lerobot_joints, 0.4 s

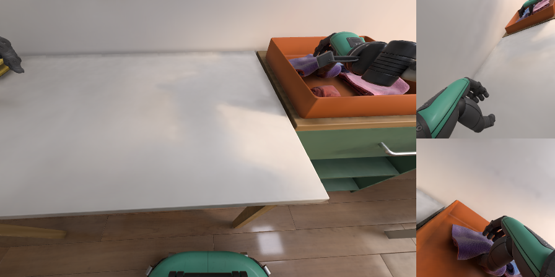R joints 123 72 -107 105 19 -40 80, 721 -350 848, 59 -8 -81, 80 -9 59, 41, tips 15 19 124, 21 75 125, 4 74 125, -13 73 121, -27 75 109. L joints 15 80 37 106 103 -79 -18, 516 403 928, 12 -9 -99, -84 52 -15, 40, tips 15 -20 124, 21 -74 125, 4 -74 125, -13 -75 122, -28 -77 109. Torso joints 79. Base. Head 0 32. Camera 246 0 1084, 59 0 -81, 0 -100 0
{"right_j1.pos": 122.8, "right_j2.pos": 72.2, "right_j3.pos": -106.9, "right_j4.pos": 105.2, "right_j5.pos": 19.3, "right_j6.pos": -39.8, "right_j7.pos": 80.3, "right_grip.pos": 42, "right_thumb_x.pos": 14.9, "right_thumb_y.pos": 19.0, "right_thumb_z.pos": 124.2, "right_index_x.pos": 21.0, "right_index_y.pos": 75.0, "right_index_z.pos": 125.3, "right_middle_x.pos": 4.3, "right_middle_y.pos": 74.1, "right_middle_z.pos": 124.9, "right_ring_x.pos": -12.8, "right_ring_y.pos": 73.3, "right_ring_z.pos": 121.4, "right_little_x.pos": -27.2, "right_little_y.pos": 74.9, "right_little_z.pos": 109.2, "left_j1.pos": 15.2, "left_j2.pos": 79.6, "left_j3.pos": 37.4, "left_j4.pos": 105.8, "left_j5.pos": 103.0, "left_j6.pos": -79.2, "left_j7.pos": -17.8, "left_grip.pos": 42, "left_thumb_x.pos": 14.8, "left_thumb_y.pos": -19.5, "left_thumb_z.pos": 124.2, "left_index_x.pos": 21.1, "left_index_y.pos": -74.5, "left_index_z.pos": 125.3, "left_middle_x.pos": 4.0, "left_middle_y.pos": -74.3, "left_middle_z.pos": 125.2, "left_ring_x.pos": -12.8, "left_ring_y.pos": -75.3, "left_ring_z.pos": 121.7, "left_little_x.pos": -27.9, "left_little_y.pos": -76.9, "left_little_z.pos": 109.2, "t1.pos": 79.4, "forward.pos": 0.0, "left.pos": 0.0, "turn_left.pos": 0.0, "pan.pos": -0.1, "tilt.pos": 32.0}

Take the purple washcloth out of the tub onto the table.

{"right_j1.pos": 122.9, "right_j2.pos": 72.3, "right_j3.pos": -106.8, "right_j4.pos": 105.5, "right_j5.pos": 19.7, "right_j6.pos": -39.9, "right_j7.pos": 80.0, "right_grip.pos": 40, "right_thumb_x.pos": 14.8, "right_thumb_y.pos": 20.3, "right_thumb_z.pos": 124.3, "right_index_x.pos": 20.7, "right_index_y.pos": 73.4, "right_index_z.pos": 125.3, "right_middle_x.pos": 4.2, "right_middle_y.pos": 73.8, "right_middle_z.pos": 124.9, "right_ring_x.pos": -12.9, "right_ring_y.pos": 74.0, "right_ring_z.pos": 121.3, "right_little_x.pos": -27.0, "right_little_y.pos": 75.5, "right_little_z.pos": 109.0, "left_j1.pos": 15.2, "left_j2.pos": 79.6, "left_j3.pos": 37.4, "left_j4.pos": 105.8, "left_j5.pos": 103.0, "left_j6.pos": -79.3, "left_j7.pos": -17.8, "left_grip.pos": 42, "left_thumb_x.pos": 14.8, "left_thumb_y.pos": -18.8, "left_thumb_z.pos": 124.2, "left_index_x.pos": 21.2, "left_index_y.pos": -74.7, "left_index_z.pos": 125.3, "left_middle_x.pos": 4.5, "left_middle_y.pos": -74.0, "left_middle_z.pos": 125.2, "left_ring_x.pos": -12.8, "left_ring_y.pos": -75.6, "left_ring_z.pos": 121.7, "left_little_x.pos": -27.9, "left_little_y.pos": -76.9, "left_little_z.pos": 109.1, "t1.pos": 79.4, "forward.pos": 0.0, "left.pos": 0.0, "turn_left.pos": 0.0, "pan.pos": 0.0, "tilt.pos": 32.0}
